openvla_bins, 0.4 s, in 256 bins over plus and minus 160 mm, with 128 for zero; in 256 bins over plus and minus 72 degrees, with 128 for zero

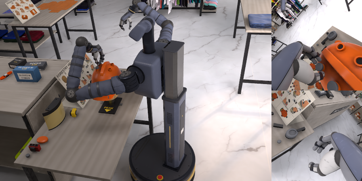R -75 -514 2173, 9 81 58, -98 17 -9, 33, tips 15 23 124, 24 70 125, 7 71 125, -10 40 66, -21 40 59. L -238 -190 1737, 11 78 62, -43 60 -68, 27, tips 16 -24 124, 24 -65 125, 6 -66 125, -10 -42 57, -22 -41 52. Base. Camera 1163, -9 -81 -58

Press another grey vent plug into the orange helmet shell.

128 128 128 128 128 128 86 128 128 128 128 128 128 128 128 128 128 128 128 128 128 128 127 127 127 128 128 128 89 128 127 128 128 128 128 128 128 128 128 128 132 128 128 130 128 128 128
